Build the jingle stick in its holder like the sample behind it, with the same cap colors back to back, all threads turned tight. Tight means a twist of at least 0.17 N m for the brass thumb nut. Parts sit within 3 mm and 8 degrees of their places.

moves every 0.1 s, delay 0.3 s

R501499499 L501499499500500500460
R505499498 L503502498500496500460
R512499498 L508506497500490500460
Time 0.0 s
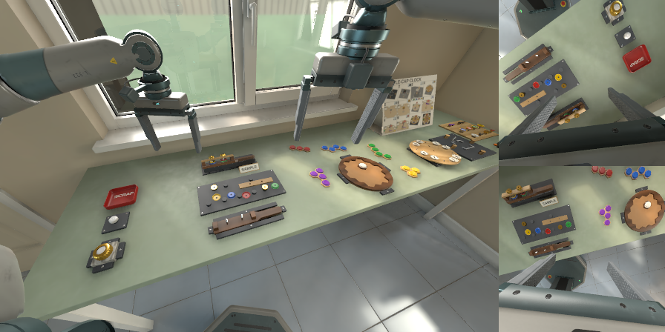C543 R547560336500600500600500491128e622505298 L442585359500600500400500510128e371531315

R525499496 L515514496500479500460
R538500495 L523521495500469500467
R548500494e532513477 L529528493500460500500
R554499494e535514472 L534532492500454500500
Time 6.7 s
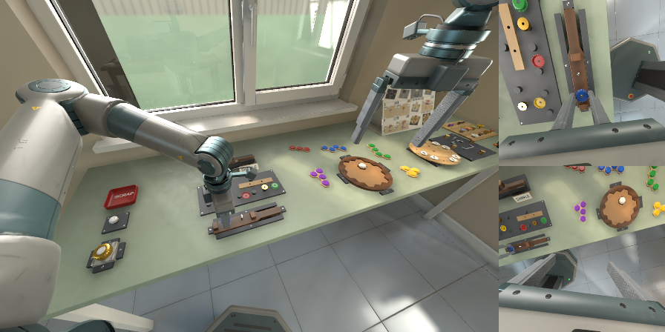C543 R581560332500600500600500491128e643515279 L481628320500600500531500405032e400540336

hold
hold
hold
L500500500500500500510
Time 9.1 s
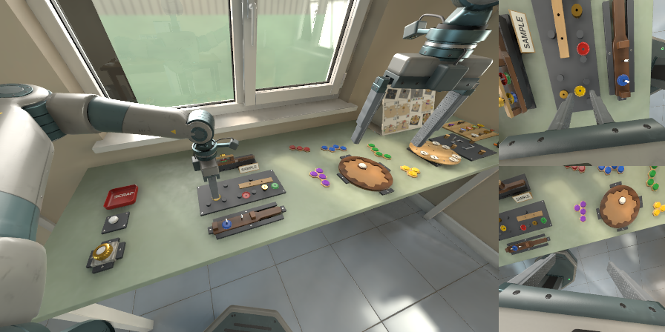C543 R581560332500600500600500491128e644515279 L468625347500600500531500405040e387540329

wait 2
L500506499
L500514499
L500521499
L500523500
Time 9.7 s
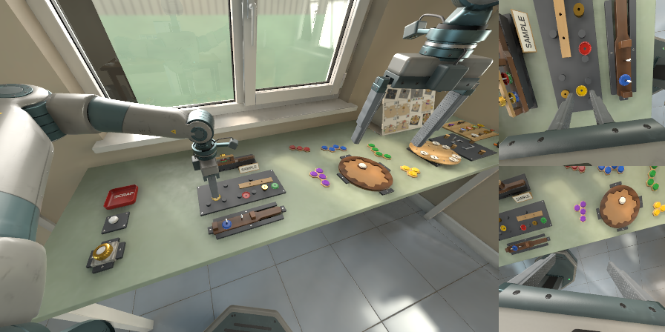C543 R581560332500600500600500491128e644515279 L468625348500600500531501405040e387540329

L499519500
L499514500500500500500
L500508499
L500503499
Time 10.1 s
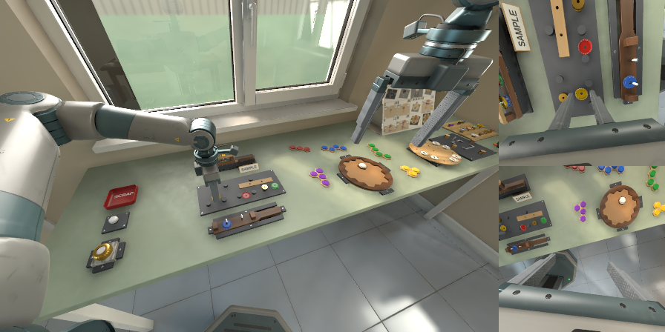C543 R581560332500600500600500491128e644515279 L468632348500600500530500405040e387544330

hold
hold
L499499499500500500489
hold
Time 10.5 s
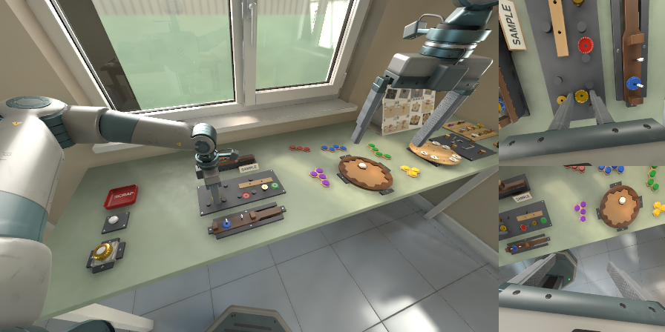C543 R581560332500600500600500491128e644515279 L468635348500600500530500405040e388546330

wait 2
L500498500500500500497
L500491500
L500483499e501488499
L500473498
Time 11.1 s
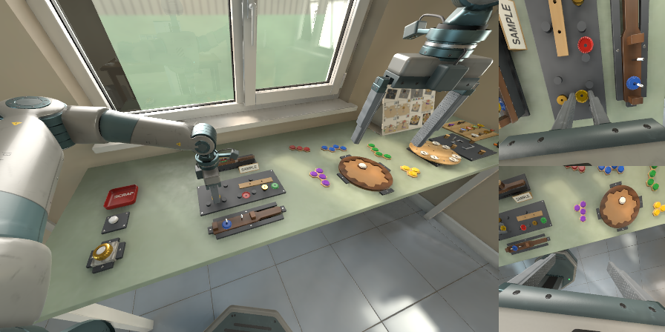C543 R581560332500600500600500491128e644515279 L468635348500600500530500405031e387546330

L502467495
L507469483
L514477469
L520487456
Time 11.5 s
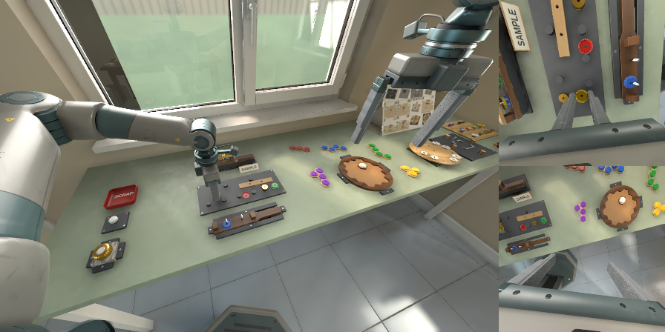C543 R581560332500600500600500491128e644515279 L468630348500600500530500405031e387543330

L523495450e519491509
L523500449
L521502452
L516503462
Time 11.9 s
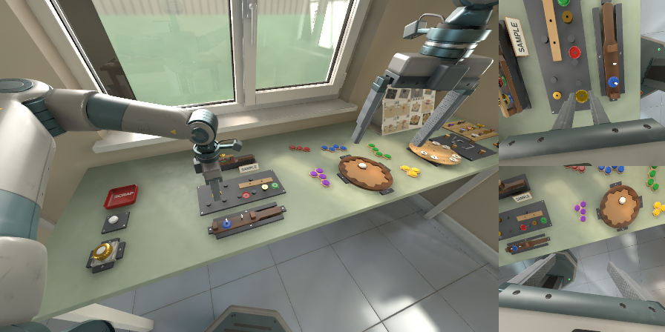C543 R581559332500600500600500491128e644515279 L472621340500600500530500405031e389538330

L511504474
L505504486
hold
hold
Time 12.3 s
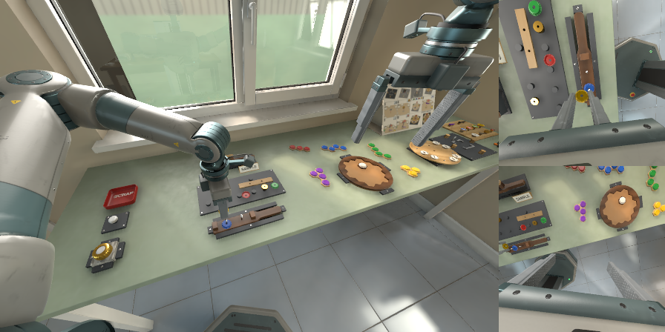C543 R581559332500600500600500491128e643515279 L479622323499600501530501405031e398535334

hold
hold
L499502499
L499505499500500499500
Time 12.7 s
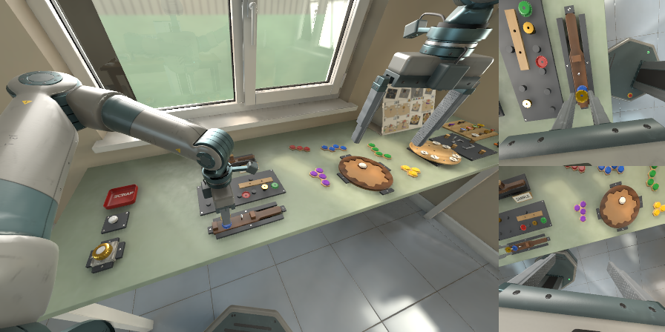C543 R581559332500600500600500491128e643515279 L481623320500600500530500405031e400536335

L499509499
L499510499
L499513499
L499515499
L500516499
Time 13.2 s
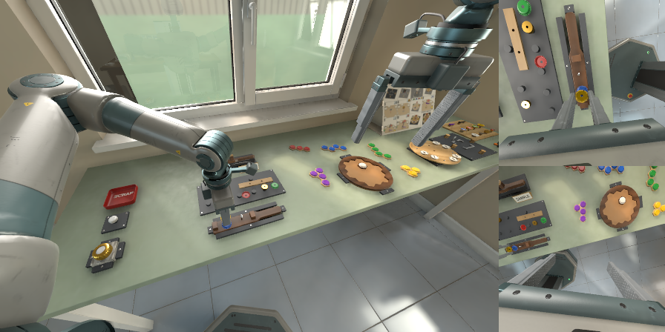C543 R581559332500600500600500491128e643515279 L481624320500600500530500405031e399538335

L500514499
L500509499
Le501502501
hold
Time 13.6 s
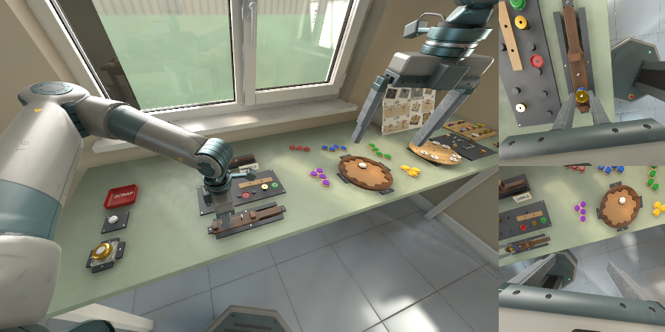C543 R581559332500600500600500491128e643515279 L481630320500600500530500405031e400542336

hold
hold
hold
L499500499500500500513
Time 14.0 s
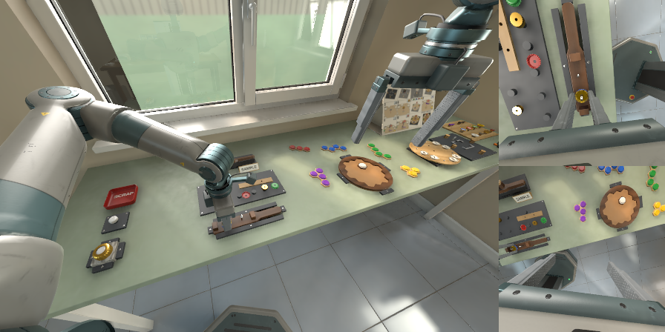C543 R581560332500600500600500491128e643515279 L481632320500600500530500405031e400543336

hold
hold
hold
L499494499
L499485499
